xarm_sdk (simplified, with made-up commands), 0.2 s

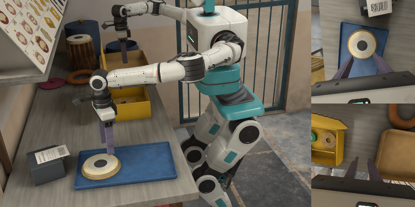R 445 -287 162, -1 -1 -100, 1 -100 1, 34. L 565 412 94, 3 1 -100, 26 -97 0, 74. Base. Camera 503 1495 803, -10 -88 -46, -99 15 -6
right.set_servo_cartesian([444.5, -286.7, 162.0, 179.7, 0.4, 0.4])
right.set_gripper_position(225)
left.set_servo_cartesian([564.7, 412.5, 94.3, 179.9, -1.8, 15.2])
left.set_gripper_position(490)
base.move(0.0, 0.0, 0.0)

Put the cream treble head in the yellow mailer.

right.set_servo_cartesian([444.7, -286.5, 161.8, 179.7, 0.4, 0.4])
left.set_servo_cartesian([564.7, 412.5, 77.3, 179.9, -1.8, 15.2])
left.set_gripper_position(756)
